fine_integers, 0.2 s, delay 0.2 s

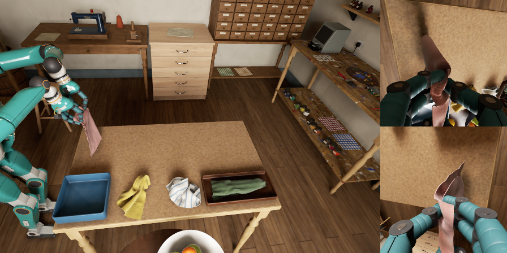R 526 -45 255, 35 14 -93, -94 0 -35, 0, tips 0 -6 147, 12 7 148, -12 5 148. L 527 44 256, 35 -15 -92, 94 1 35, 0, tips 0 5 143, 12 -6 145, -12 -6 145. Base. Camera 896 -891 1000, 14 71 -69, 99 -13 7
52638,-4525,25461,-19911,19422,-2208,0,0,-578,14665,1151,665,14773,-1152,518,14752,52694,4415,25587,19795,19387,2089,0,0,535,14277,1151,-615,14509,-1151,-629,14491,0,0,0

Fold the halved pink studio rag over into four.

53411,-4571,28739,-19828,19280,-2416,0,0,1903,13202,1152,-1315,13784,-1151,-1432,13770,53453,4443,28870,19722,19308,2231,37,0,-955,13475,1151,673,13901,-1151,654,13885,1,13,0
